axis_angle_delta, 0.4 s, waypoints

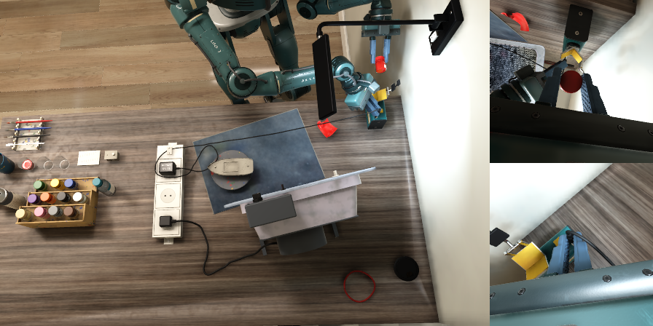R 543 188 863, 58 40 -71, 56 -83 0, 9. L 408 275 912, 73 -36 -57, 44 90 0, 30. Base. Camera 894 -375 2039, -32 8 -94, 45 89 -7

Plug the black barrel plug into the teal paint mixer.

right position: 0.1 0.0 -0.2; rotation: 0.28 0.70 -0.66 0.6; gripper: 0.0
left position: 0.0 0.0 0.0; gripper: 2.5
base: 0.0 0.0 0.0
